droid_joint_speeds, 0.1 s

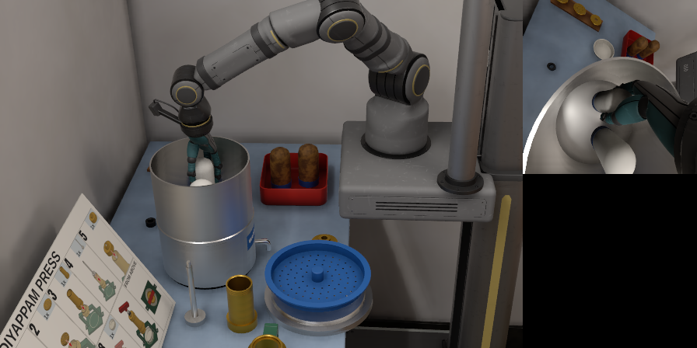R joints -56 40 -45 95 24 63 127, 475 153 936, 26 41 -87, -47 -74 -48, 51, tips 11 35 104, 19 99 100, 3 99 104. Torso joints 583. Base. Camera 142 1476 1780, 12 -84 -53, -99 -11 -5

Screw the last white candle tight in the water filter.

[0.00, 0.00, 0.00, 0.00, 0.00, 0.00, 0.00, 0.49, -0.013, -0.201, 0.090, 0.025, 0.130, -0.068, -0.004, 0.192, -0.060, 0.000, 0.000, 0.000, 0.00]
